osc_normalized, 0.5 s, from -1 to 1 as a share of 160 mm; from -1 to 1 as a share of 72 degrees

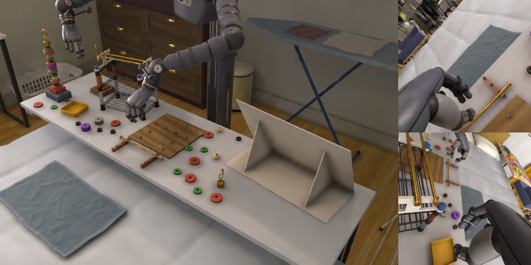R 660 -60 275, 0 0 -100, 17 98 0, 27, tips 15 26 124, 24 68 125, 6 68 125, -10 40 66, -21 39 60. L 601 383 144, 0 0 -100, -100 -5 0, 16, tips 15 -32 124, 24 -62 125, 6 -62 125, -10 -40 66, -21 -39 60. Base. Camera 1143 1618 982, -47 -68 -57, -83 56 0

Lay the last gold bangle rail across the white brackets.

[0.000, 0.000, 0.000, 0.000, 0.000, 0.000, 0.43, 0.000, 0.000, 0.000, 0.000, 0.000, 0.000, 0.000, 0.000, 0.000, 0.000, 0.000, 0.000, 0.000, 0.000, 0.000, 0.055, 0.163, -0.476, -0.001, 0.001, 0.170, 0.66, 0.000, 0.000, 0.000, 0.000, 0.000, 0.000, 0.000, 0.000, 0.000, 0.000, 0.000, 0.000, 0.000, 0.000, 0.000, 0.000, 0.000, 0.000]
